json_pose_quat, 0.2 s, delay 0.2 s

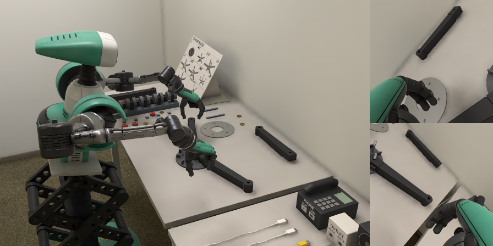R 347 -453 184, 0 0 -100, 96 27 0, 50, tips 15 14 124, 23 79 125, 6 79 125, -10 40 66, -22 39 60. L 524 46 115, 0 1 -100, -95 33 0, 50, tips 15 -14 124, 24 -79 125, 6 -79 125, -10 -40 66, -22 -39 60. Base. Camera -97 -1513 954, 31 83 -46, 93 -37 -3
{"right": {"position": [0.347, -0.453, 0.184], "rotation": [0.001, 0.605, 0.796, -0.001], "gripper": 0.050, "thumb": [0.015, 0.014, 0.124], "index": [0.023, 0.079, 0.125], "middle": [0.006, 0.079, 0.125], "ring": [-0.010, 0.040, 0.066], "little": [-0.022, 0.039, 0.060]}, "left": {"position": [0.524, 0.046, 0.115], "rotation": [0.001, -0.581, 0.814, 0.003], "gripper": 0.050, "thumb": [0.015, -0.014, 0.124], "index": [0.024, -0.079, 0.125], "middle": [0.006, -0.079, 0.125], "ring": [-0.010, -0.040, 0.066], "little": [-0.022, -0.039, 0.060]}, "base": [0.000, 0.000, 0.000]}

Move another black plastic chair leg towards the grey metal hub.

{"right": {"position": [0.347, -0.453, 0.183], "gripper": 0.051, "index": [0.023, 0.080, 0.125], "little": [-0.021, 0.039, 0.060]}, "left": {"position": [0.524, 0.046, 0.114], "little": [-0.021, -0.039, 0.060]}, "base": [-0.013, 0.048, 0.000]}
